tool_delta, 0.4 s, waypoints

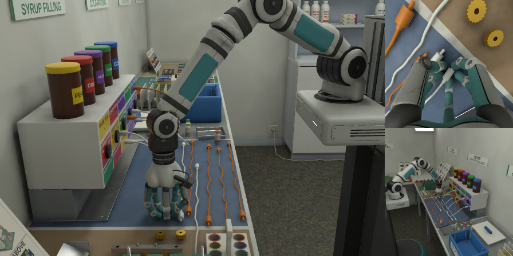R -80 560 918, 1 100 -6, -98 2 21, 26, tips 0 -21 146, 21 -7 145, 12 17 145, -13 17 145, -20 -6 145. Base. Camera 1375, -1 33 94, 100 2 0

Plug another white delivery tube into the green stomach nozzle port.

R496501491511533500498t500501500i498501500m500500500r501500500l500500500
